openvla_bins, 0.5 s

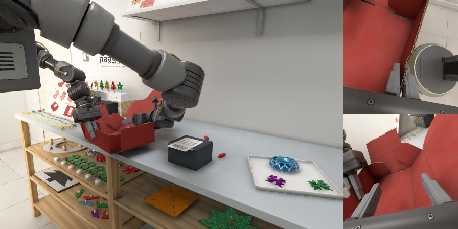R -176 35 1023, -75 13 65, 66 5 75, 75. L -327 88 963, 38 91 -17, -65 13 -75, 6. Base. Camera 1149, 1 -97 -22

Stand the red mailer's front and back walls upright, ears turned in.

105 140 102 153 124 106 175 128 128 128 128 128 128 0 128 128 128
